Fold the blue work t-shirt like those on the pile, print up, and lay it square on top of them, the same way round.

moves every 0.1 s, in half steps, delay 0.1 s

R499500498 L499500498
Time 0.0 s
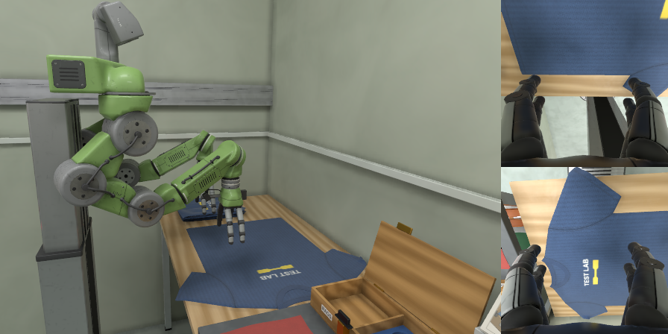C511 R486599515500600500466500594126t518426647i518574647m482574647r482426647e429564472 L457599578500600500534500406126t518574647i518426647m482426647r482574647e387564560

B500505500
B500517500
R497498502 B500532500
L494500512 B500541500
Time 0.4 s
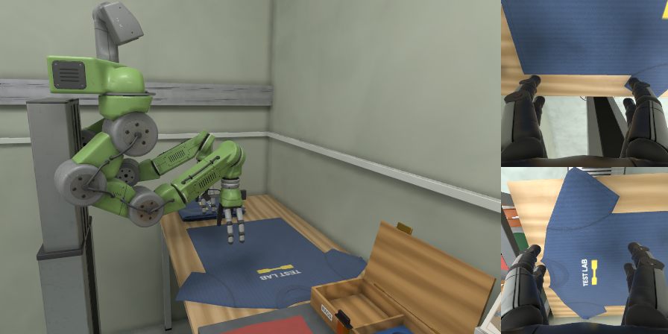C511 R485600517500600501466499594126t518426647i518574647m482574647r482426647e428564474 L456599580500600500534501406126t518574647i518426647m482426647r482574647e386564563

B500543500
B500536500
B500521500
hold
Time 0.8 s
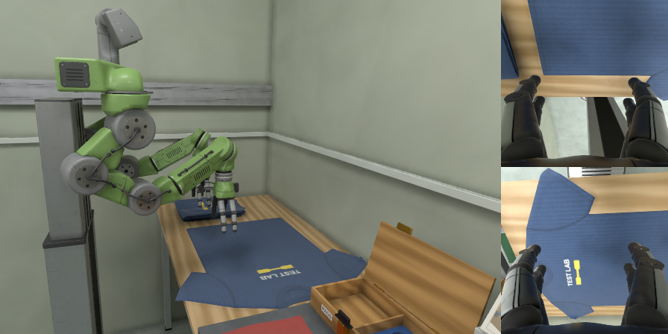C511 R478599536500600499466501594126t518426647i518574647m482574647r482426647e423564489 L449600599500600499534499406126t518574647i518426647m482426647r482574647e380564578

hold
hold
hold
hold
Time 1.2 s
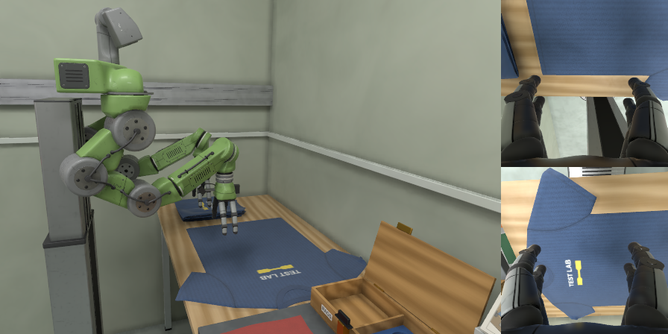C511 R480599532500600501466499594126t518426647i518574647m482574647r482426647e422564491 L450599595500600500534500406126t518574647i518426647m482426647r482574647e380564579

hold
R496498508
hold
hold
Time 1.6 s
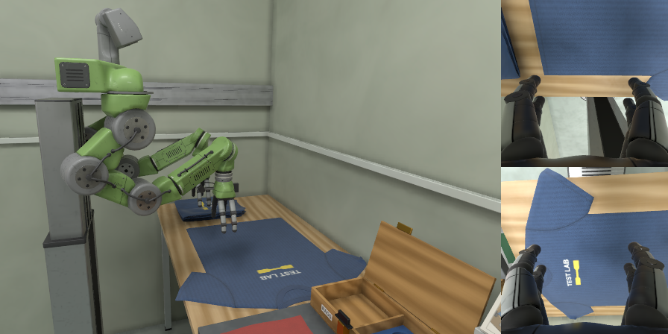C511 R479599535500600500466500594126t518426647i518574647m482574647r482426647e422564491 L449599598500600499534499406126t518574647i518426647m482426647r482574647e380564579

hold
R526500491500512500500t500503500i500497500m500497500r500502500 L519500513500488500500t500497500i500503500m500503500r500497500
R550500491500524500500t500506502i500492503m500492503r500508503 L536502533500474500500t500494502i500509503m500509503r500491503
R563502488500530500500t500501500i500499500m500499500r500502500 L547502545500468500500t500498500i500502500m500502500r500498500
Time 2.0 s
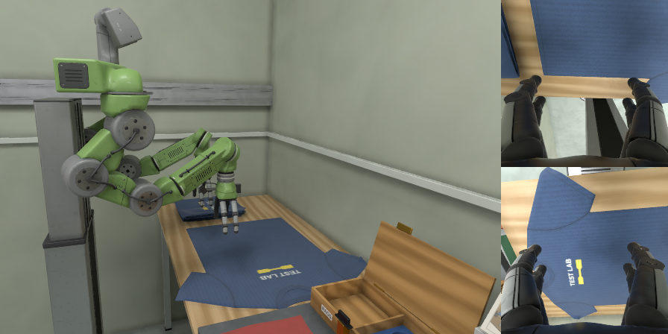C511 R482599533500600500471500596126t518428647i518572647m482572647r482428647e423564492 L452599599500600500539500408126t518572647i518428647m482428647r482572647e382564580

R565502487500532500500t500503499i500497499m500497499r500503499 L549502543500468500500t500497499i500503499m500503499r500497499
R564502486499532498500t500502499 L548500539502468499500t500498499
R563500484500532497500t500503499i500497499m500497499r500503499 L546500539502468499500t500497499i500503499m500503499r500497499
R561500485500530497500t500504500i500496500m500496500r500504500 L546500539502468499500t500496500i500504500m500504500r500496500
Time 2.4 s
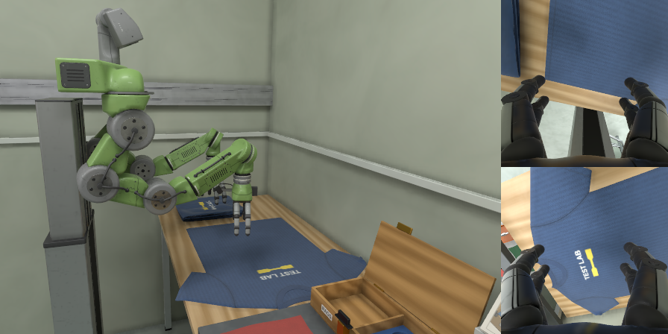C511 R496600531499600500494500600119t518432647i518567647m482567647r482432647e432565496 L462600608499600500559500419119t518568647i518433647m482433647r482567647e393565584

R561500485500530497500t500504500i500495500m500495500r500505500e547494513 L546500539500468497500t500496500i500505500m500505500r500495500
R562500487499530498500t500503500i500496500m500496500r500505500e545488511 L547500540500470497500t500496500i500505500m500505500r500495500e549500523
R564500486500530497500t500503500i500496500m500496500r500504500e546488509 L547500540502470499500t500497500i500505500m500505500r500495500e548494525
R564500486500530497500t500503500i500496500m500496500r500504500e548488507 L547500540502468499500t500497500i500505500m500505500r500495500e547490523
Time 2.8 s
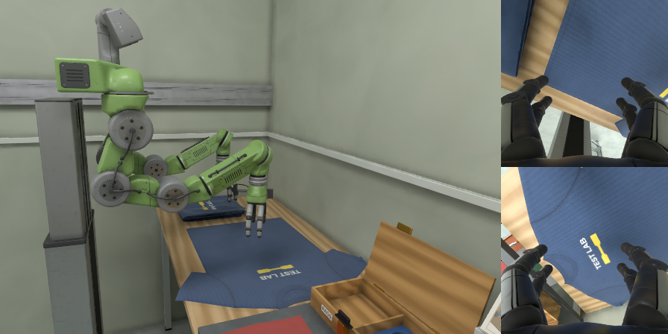C511 R509600529499600499515501599109t518437647i518562647m482562647r482439647e442564499 L472600616499600499575500434108t518562647i518439647m482439647r482561647e404565589

R563502484500532497500t500505500i500496500m500496500r500504500e546486506 L546500539502468499500t500495500i500505500m500505500r500495500e545488524
R561500485502532499500t500503500i500496500m500496500r500505500e549490506 L546500539502468499500t500497500i500505500m500505500r500495500e545486524
R561500485502530499500t500505500i500496500m500496500r500505500e552494507 L546500539500470497500t500495500i500505500m500505500r500495500e545484524
R561500485500530497500t500503500i500495500m500495500r500505500e532496504 L547500540500468497500t500497500i500505500m500505500r500495500e546490526
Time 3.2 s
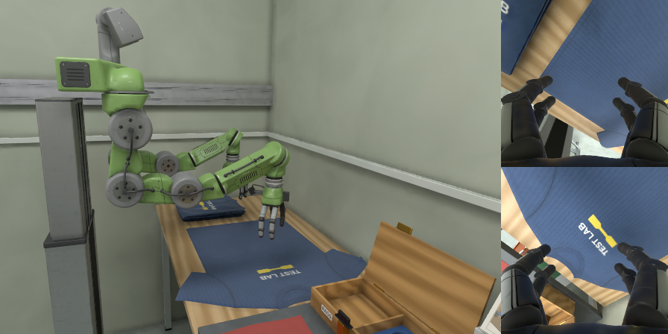C511 R523601526499600500537500593099t518442647i518557647m482557647r482444647e452561500 L482601625499600499588501453097t518558647i518445647m482445647r482555647e414562594

R561500485500530497500t500505500i500495500m500495500r500505500 L547500540502468499500t500495500i500505500m500505500r500495500
R562502487499530498500t500508500i500495500m500495500r500505500 L546500539502468499500t500497500i500505500m500505500r500495500
R564500486499530498500t500505500i500495500m500495500r500505500 L546500539503470498500t500495500i500505500m500505500r500495500
R561502485500532497500t500507500i500495500m500495500r500505500 L546500539502468496500i500505500m500505500r500495500
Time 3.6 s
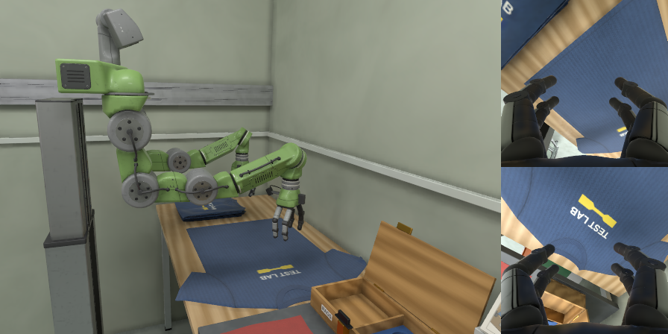C511 R536602523499600500556501583085t518450647i518551647m482551647r482450647e463558501 L492601633499600499597501474086t518553647i518451646m482451646r482549646e424559600

R561500485500532497500t500503500i500495500m500495500r500505500 L546500539500468497500t500494500i500505500m500505500r500495500
R562500487500530497500t500506500i500495500m500495500r500505500 L546500539502468499500t500497500i500505500m500505500r500495500
R561500485500530497500t500503500i500495500m500495500r500505500 L547500540502470499500t500495500i500505500m500505500r500495500
R561500485500530497500t500501500i500495500m500495500r500505500 L547502540500470497500t500497500i500505500m500505500r500495500
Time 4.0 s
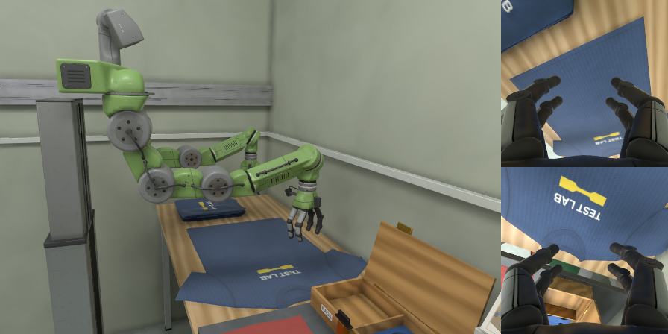C511 R550602520499600500573501568074t518456647i518545647m482545647r482455647e475556502 L502602642499600500600501497074t518547647i518457646m482457646r482543646e434557606

R562500487500530497500t500503500i500495500m500495500r500505500 L546500539500468497500t500495500i500505500m500505500r500495500
R562500487500530497500t500504500i500495500m500495500r500505500 L546500539503468498500t500495500i500504500m500504500r500496500
R561502485500530497500t500505500i500495500m500495500r500505500 L546500539503468498500t500495500i500505500m500505500r500495500
R561500485500530497500t500505500i500495500m500495500r500505500 L546502539500468497500t500495500i500505500m500505500r500495500
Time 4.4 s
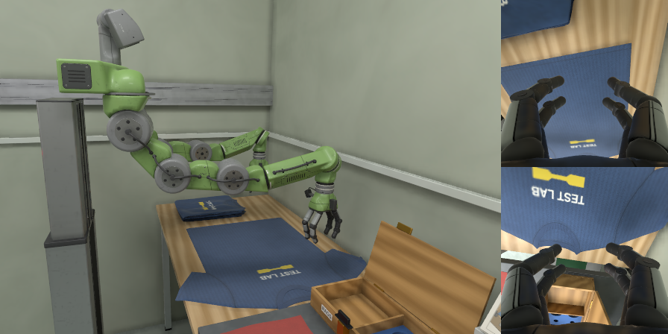C511 R563602518499600499586501550064t518459647i518539647m482539647r482461647e486550502 L512602651499600500598501519063t518541647i518462646m482462646r482538646e444552613

R558500488500530497500t500505500i500495500m500495500r500504500 L543500535500470497500t500495500
R534498492500520497500t500502500i500499500m500499500r500501500 L527498523t500495500r500498500
R510498497t500508499i500488498m500488498r500512498 L508498507502494496500t500494500i500509499m500509499r500491499
Rt500502500i500499500m500499500r500501500 Lt500498500i500501500m500501500r500499500
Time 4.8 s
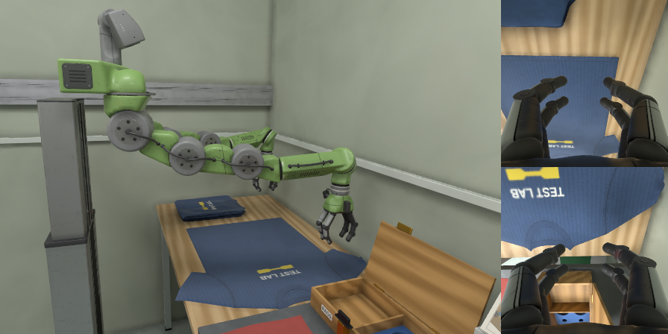C511 R573603516499600499594501535055t518464647i518535647m482535647r482465647e497538502 L519603657499600499594502535052t518535647i518466646m482466647r482534647e452542619

Rt500506499i500492499m500492499r500507499 L495496496502498499500i500498500m500498500r500502500
Rt500498501i500504501m500504501r500495501
Rt500498500 Lt500501500
hold
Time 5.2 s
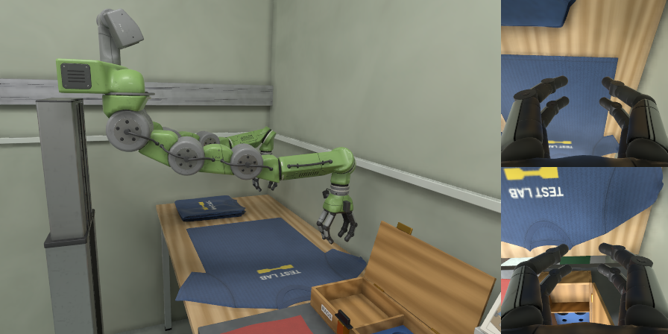C511 R573603516500600499594500535046t518468647i518531646m482531646r482469646e497538502 L519602657499600500593501536051t518533647i518467646m482467646r482533646e452543619

R494498499t500499500
L493498498
L490496497
hold
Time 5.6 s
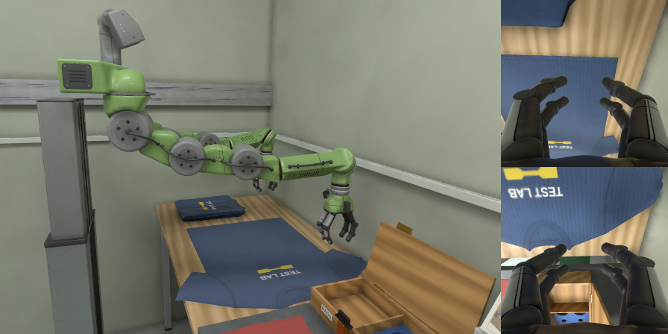C511 R574603516500600499594500535051t518466647i518533647m482533647r482466647e497538502 L519603657499600500593501536052t518534647i518466646m482466646r482534646e452543619

hold
hold
hold
R494500499 L496502498
R494510499e503508500 L496510498e504504502
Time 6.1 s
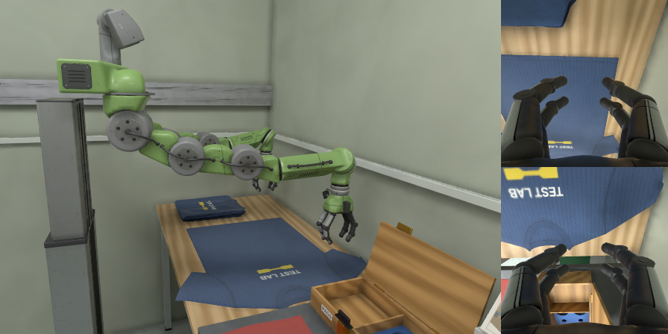C511 R573603516500600499594500535051t518466647i518533647m482533647r482466647e497538502 L519603657499600500593501536052t518534647i518466646m482466646r482534646e451543618

R493524498e503522500 L496524498e504520502
R493538498e503536500 L496538498e504536502
R494548499e503542500 L496548498e503542500
R494558499e503544500 L496558498e503546500
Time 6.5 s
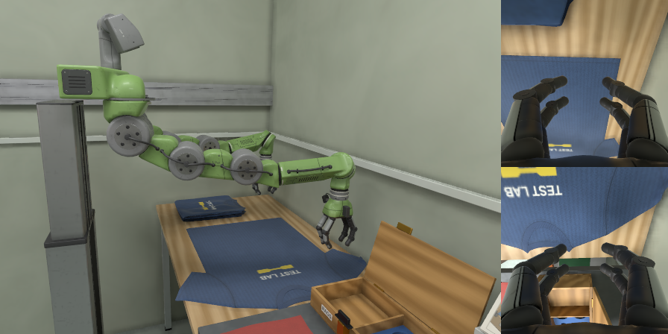C511 R573608516500600499594500535051t518466647i518533647m482533647r482466647e497543502 L519608657499600500593501536052t518534647i518466646m482466646r482534646e451548618

R494552499e503542500 L496552498e503544500
R494546499e503542500 L496546498e504544502
R494544499e503542500 L496542498e504542502
R493542498e503542500 L494544499e504542502
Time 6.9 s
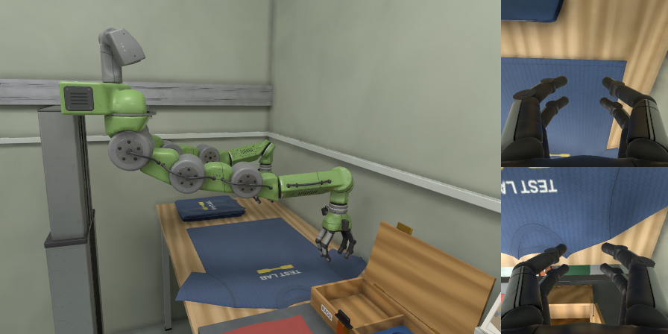C511 R573619516500600500594500535051t518466647i518533647m482533647r482466647e497553502 L519619657499600500593501536052t518534647i518466646m482466646r482534646e451558618

R494542499e503540500 L496542498e504540502
R496542498e503540500 L496542498e504540502
R494544499e503542500 L496542498e503542500
R494542499e502542499 L496544498e503542500
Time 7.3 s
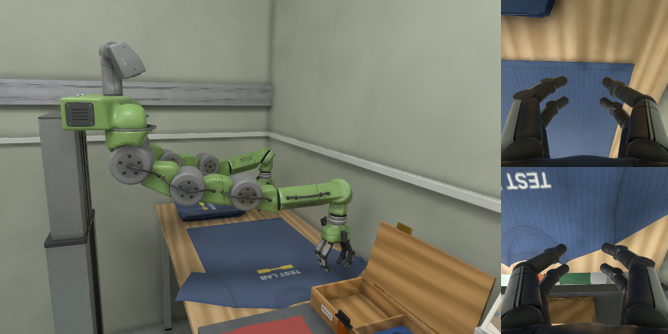C511 R573629516500600500594500535051t518466647i518533647m482533647r482466647e497563502 L519628657499600500593501536052t518534647i518466646m482466646r482534646e451568618

R494538499e502540499 L496540498e504540502
R494528499e503536500 L496530498e504534502
R494514499 L496514498e504520502
Le504504502
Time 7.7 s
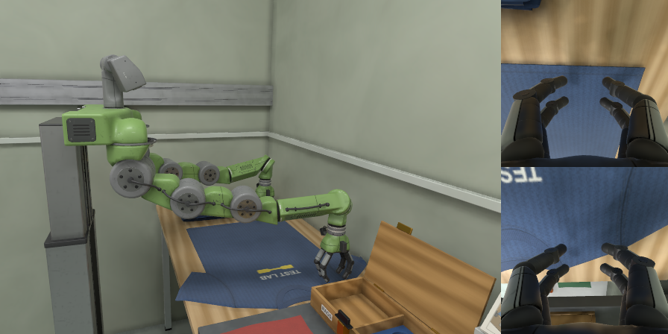C511 R573637516500600499594500535051t518466647i518533647m482533647r482466647e497572502 L519637657499600500593501536052t518534647i518466646m482466646r482534646e451577618

hold
R493498498
hold
hold
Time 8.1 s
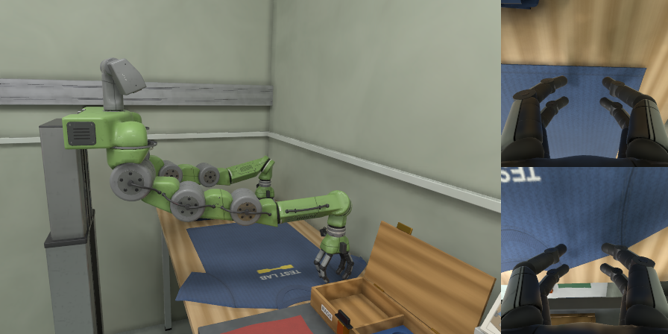C511 R573638516500600499594500535051t518466647i518533647m482533647r482466647e497573502 L519637657499600500593500536052t518534647i518466646m482466646r482534646e451578618

R494504499 L497504500
R494510499 L497512502
R493516500 L497516502
R493516500502500499500 L497516502
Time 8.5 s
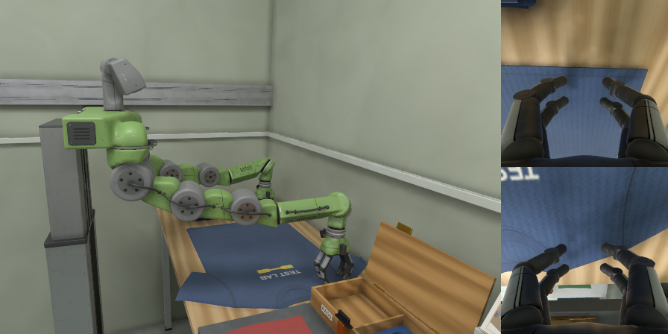C511 R573639516500600499594500535051t518466647i518533647m482533647r482466647e497574502 L519639657499600500593501536052t518534647i518466646m482466646r482534646e452578619

R493516500 L497516502499500498500
R494512499 L497514502
R494510499 L496512501
R494508499 L494510499
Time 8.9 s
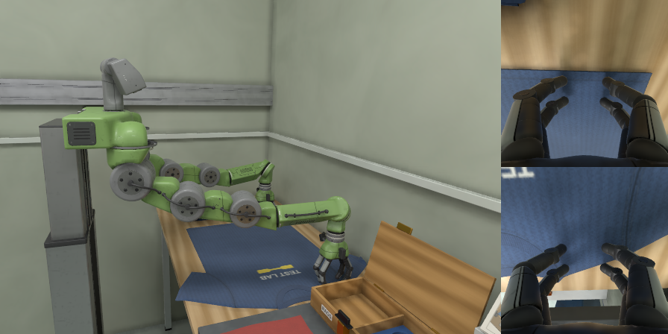C511 R573643516500600500594500535051t518466647i518533647m482533647r482466647e496575502 L519643658500600499593500536052t518534647i518466646m482466646r482534646e452578619

R494508499 L494508499
R493506498 L496506498
R494504499 L496504498
R493504498 L496504498
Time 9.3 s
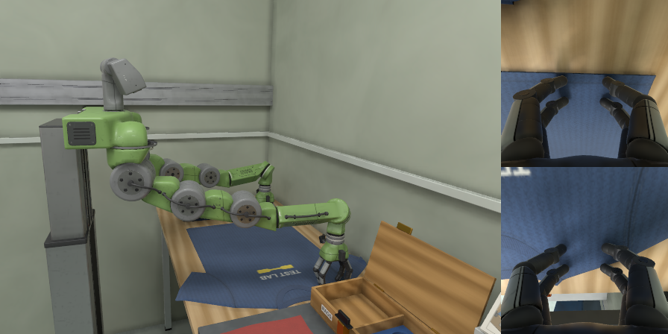C511 R573645516500600500594500535051t518466647i518533647m482533647r482466647e496575502 L519645658500600499593500536052t518534647i518466646m482466646r482534646e452579619

R494504499 L496504498
L496504498
R494504499
hold
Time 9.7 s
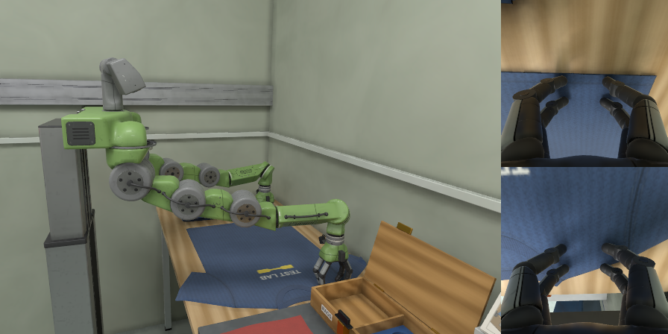C511 R573645516501600500594499535051t518466647i518534647m482533647r482466647e497575502 L519645658500600499593500536052t518534647i518466646m482466646r482534646e452579620

L496504498i500500501
Lm500500501r500500501
Rm500499500r500501500
Rt500504499i500495499m500495499r500505499 Lt500496499i500505499m500505499r500495499
Rt500510498i500486497m500486497r500514497 Lt500489498i500516497m500516497r500484497
Rt500515496i500478494m500478494r500522494 Lt500482496i500526493m500525493r500475493
Rt500513498i500482496r500518496
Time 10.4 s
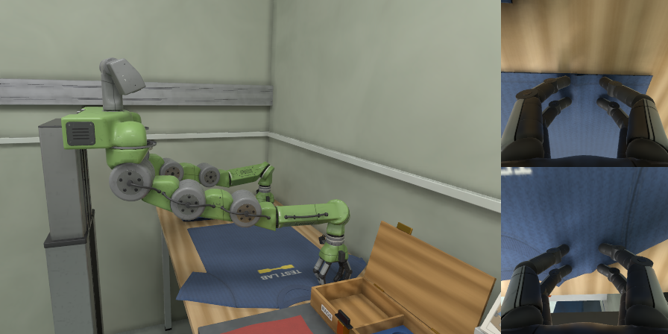C511 R573645516500600500594500535036t518473645i518525645m482524645r482474645e497575502 L519645658500600499593500536035t518526645i518475645m482475645r482524645e452579620

Ri500490498m500491498r500510498 Lt500491499i500511498m500511498r500489498
Rt500503501i500498502m500499502r500501502 Lt500497501i500501502m500501502r500498502
Ri500502502m500502503r500498503 Lt500500502i500497503m500498503r500502503
Rt500500501i500503502m500503502r500497502 Li500497503m500497502r500502502
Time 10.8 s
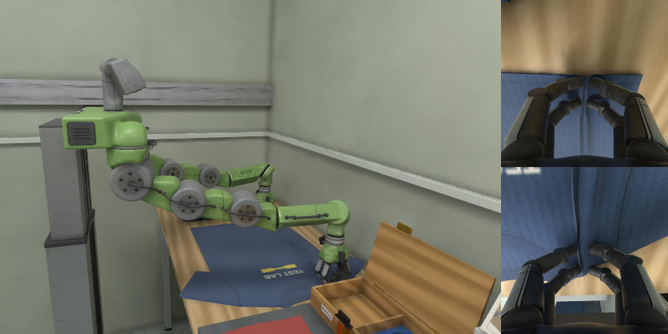C511 R573646516500600500594500535015t518482644i518513643m482513643r482487643e497575502 L519645658500600499593500536010t518515644i518489642m482488643r482512643e452579619

Rt500500501i500503502m500503502r500497502 Lt500501501i500497502r500502501
Rt500497502i500505502m500505502r500495502 Lt500504502i500494502m500495502r500505502
Rt500493502i500509502m500509502r500491502 Lt500508502i500490502m500490502r500510502
Rt500491501i500511501m500510501r500489501 Lt500511502i500487502m500488502r500513502
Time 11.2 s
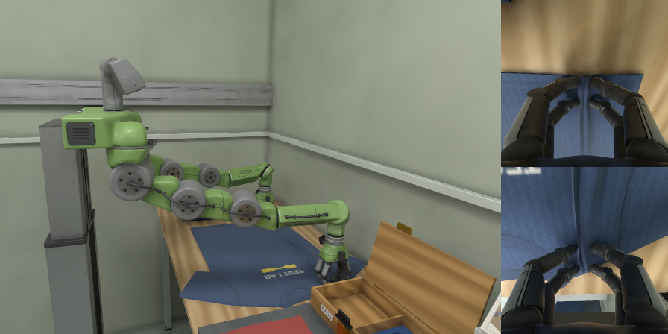C511 R573645516501600500594499535019t518481646i518517645m482517646r482483645e497575502 L519645658500600500593500536016t518517645i518485645m482484645r482515645e452579620

Rt500492501i500510501m500508501r500490501 Lt500510501i500489501m500489501r500511501
Rt500494500i500508501r500492501 Lt500508501i500491501m500491501r500509501
Rt500496501r500494501 Li500493501r500506501
Rt500497501i500504501r500495501 Lt500504500i500494501m500496501r500505501
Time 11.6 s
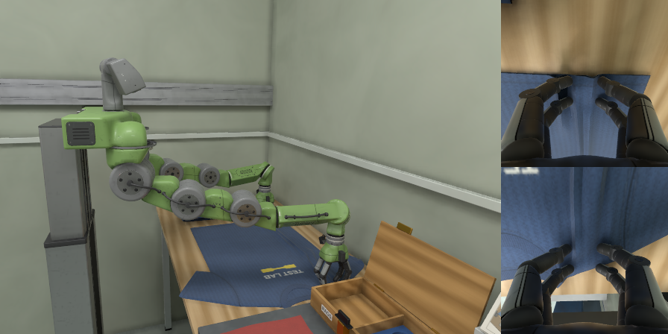C511 R573645516501600500594499535037t518473646i518527646m482526647r482474646e497575502 L519645658500600500593500536037t518527646i518474646m482473646r482527646e452579620

Rt500501501i500499501m500499500r500500501 Lt500499500i500500501m500501501r500499501
Rt500505499i500492499m500491498r500507499 Lt500493498i500509498m500509498r500491498
Rt500514496i500479494m500479493r500520494 Lt500483495i500523493m500523493r500477493
Rt500521492i500471488m500471488r500529489 Lt500475491i500534485m500534485r500466485
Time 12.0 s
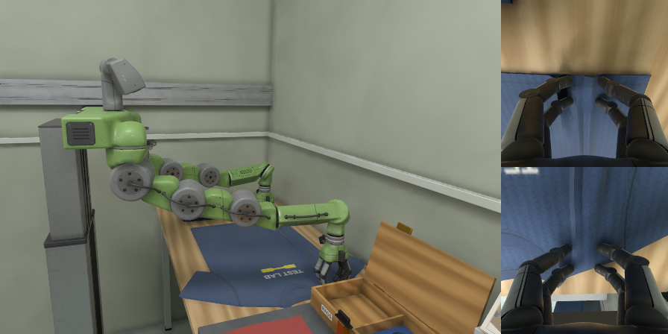C511 R573645516501600500594499535031t518476646i518523646m482521646r482477646e497575502 L519645658500600500593500536031t518524645i518477645m482477645r482523646e452579620

Rt500514496i500482494m500483494r500518494 Lt500481493i500525489m500525489r500475489
Rt500504500i500496500m500495500r500505500 Lt500492499i500509498m500511497r500489497
Rt500500501i500501502m500498501r500503501 Lt500495499i500507499m500508498r500492498
Rt500496502i500507503m500505502r500496502 Lt500502501i500498502m500500501r500500501
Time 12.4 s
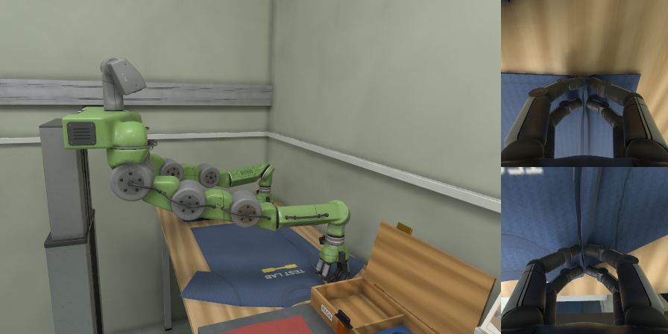C511 R573646516500600500594500535003t518488643i518507642m482508642r482490643e497575502 L519646658500600499593500536005t518512643i518491642m482490642r482510642e452579620

Rt500491503i500513504m500512503r500490503 Lt500508503i500489504m500491503r500509503
Rt500491503i500514504m500513504r500488503 Lt500510503i500487504m500488503r500512503
Rt500491503m500510503r500490503 Lt500509503i500487504m500488503r500512503
Rt500496502i500504502m500502501r500495502 Lt500505502i500493502m500494502r500506502
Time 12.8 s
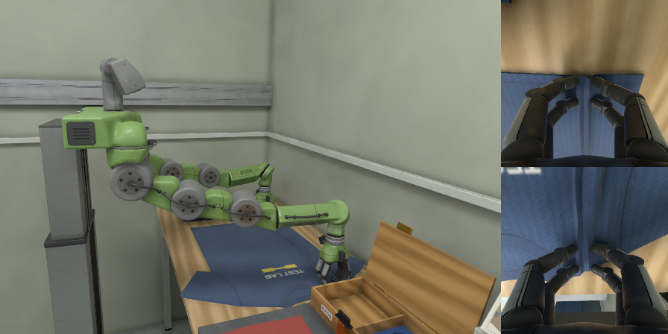C511 R573645516501600500594499535022t518481646i518519646m482519646r482482646e497575502 L519645658500600500593500536021t518519646i518482645m482481645r482519645e452579620

Rt500501500i500497500m500496499r500503500 Lt500498500i500502500m500503500r500497500
Rt500507498i500490497m500489497r500510497 Lt500490497i500513496m500514496r500486496
Rt500511497i500484495m500485495r500515495 Lt500484494i500522492m500522492r500478492
Rt500508498i500490497m500490497r500510497 Lt500487495i500520492m500519492r500481492
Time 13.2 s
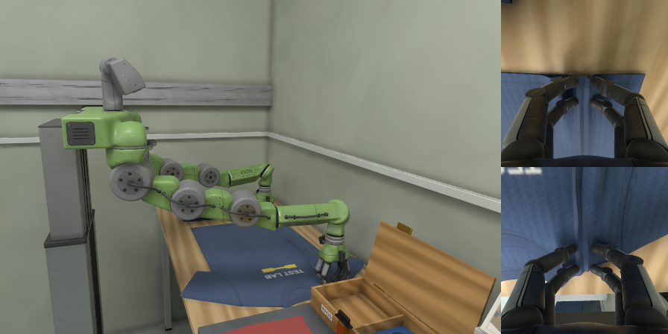C511 R573645516500600500594500535015t518484645i518515645m482514645r482486645e497575502 L519645658500600500593500536012t518515645i518487644m482487644r482513644e452579620

Rt500503500i500497500m500497500r500503500 Lt500494498i500509497m500509497r500491497
Ri500501501 Lt500496500i500505499m500506499r500494499
Rt500499501i500502502m500501501r500499501 Lt500498500i500504499m500504499r500496499
Rt500501500i500499500m500498500r500502500 Lt500495499i500507498m500507498r500493498
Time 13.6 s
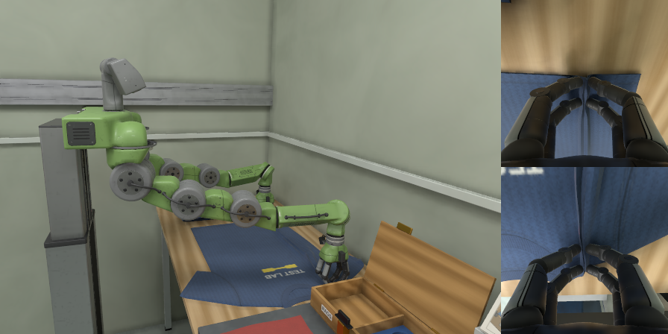C511 R573645516500600500594500535005t518488645i518510644m482510644r482490644e497575502 L519645658500600500593500536006t518512644i518490644m482489644r482510644e452579619

Ri500499500m500498500r500502500 Lt500492497i500512495m500512495r500488495
Rt500503500i500496499m500495499r500505499 Lt500489495i500516493m500516493r500484493
Rt500509497i500488495m500487495r500512495 Lt500481491i500526486m500526486r500474486
Rt500516493i500479490m500478489r500521489 Lt500480490i500527484m500528484r500473484
Rt500521489i500472484m500471483r500529483 Lt500479489i500528483m500529483r500472483
Ri500472483m500471482r500530482 Lt500479489i500529483r500471483
Rt500522488i500471482m500470481r500530481
Rr500530481 Lm500529483
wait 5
R494492499 L496492498
R494484499 L496484498
